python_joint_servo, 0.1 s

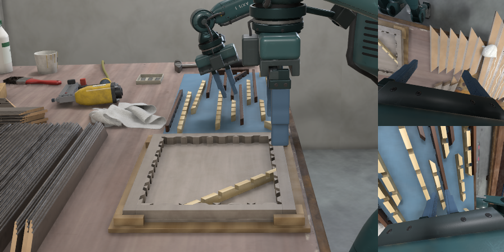R joints 106 67 -125 81 -77 90 100, 401 -475 73, -32 0 -95, -95 1 32, 20. L joints 1 96 22 114 106 -108 28, 328 420 266, 0 -1 -100, 1 100 -1, 110. Torso joints 366. Base. Camera 380 1216 516, 8 -95 -30, -100 -7 -4
right.servo_j([1.848, 1.167, -2.181, 1.414, -1.343, 1.566, 1.753])
right.gripper.move(0.020)
left.servo_j([0.017, 1.669, 0.382, 1.997, 1.842, -1.882, 0.480])
left.gripper.move(0.110)
torso.move(0.366)
base.move(0.000, 0.000, 0.000)

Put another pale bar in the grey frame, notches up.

right.servo_j([1.787, 1.184, -2.140, 1.425, -1.369, 1.545, 1.760])
left.servo_j([0.016, 1.671, 0.382, 1.996, 1.843, -1.881, 0.480])
